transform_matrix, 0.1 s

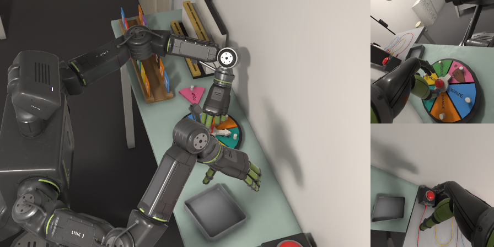R 534 -217 322, 0 0 -100, 100 0 0, 96, tips 15 -12 123, 21 106 124, 4 106 125, -13 107 122, -28 104 102. L 535 177 86, -1 0 -100, 41 91 0, 46, tips 15 -16 125, 23 -77 125, 6 -77 126, -10 -40 66, -21 -39 60. Camera 340 -1017 1478, 6 65 -76, 100 -7 2
right matrix: 0.000 1.000 -0.002 0.534 1.000 0.000 -0.001 -0.217 -0.001 -0.002 -1.000 0.322; gripper: 0.096; thumb: 0.015 -0.012 0.123; index: 0.021 0.106 0.124; middle: 0.004 0.106 0.125; ring: -0.013 0.107 0.122; little: -0.028 0.104 0.102
left matrix: -0.914 0.406 -0.009 0.535 0.406 0.914 -0.001 0.177 0.008 -0.004 -1.000 0.086; gripper: 0.046; thumb: 0.015 -0.016 0.125; index: 0.023 -0.077 0.125; middle: 0.006 -0.077 0.126; ring: -0.010 -0.040 0.066; little: -0.021 -0.039 0.060

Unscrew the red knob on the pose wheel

right matrix: 0.000 1.000 -0.001 0.534 1.000 0.000 -0.001 -0.217 -0.001 -0.001 -1.000 0.322
left matrix: -0.915 0.404 -0.008 0.535 0.404 0.915 0.001 0.178 0.008 -0.003 -1.000 0.082; thumb: 0.015 -0.018 0.124; index: 0.023 -0.078 0.125; middle: 0.006 -0.077 0.125; little: -0.021 -0.039 0.059
